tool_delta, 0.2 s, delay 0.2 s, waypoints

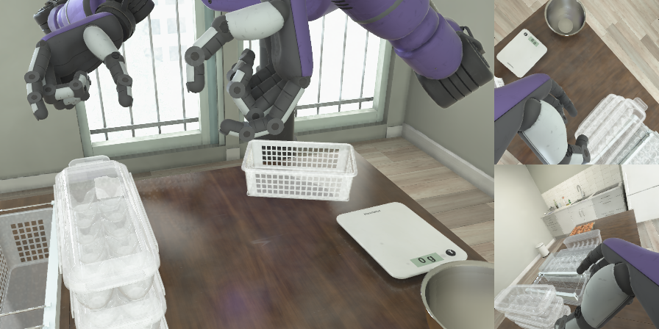R -312 313 882, 32 53 -79, -93 2 -36, 86, tips 26 5 218, 27 158 220, 11 76 130, -17 71 116, -38 69 105. L -59 258 699, -78 55 -29, -59 -80 7, 32, tips 27 -42 202, 28 -123 204, 11 -76 130, -17 -70 116, -37 -68 105. Camera 590, 0 45 89, 100 1 0

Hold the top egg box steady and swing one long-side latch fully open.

R510509553500498504501t500500500i500500500m500501500r500499500l500500500 L500544582498502474501t501500501i500500501m500500500r500500500l500500500
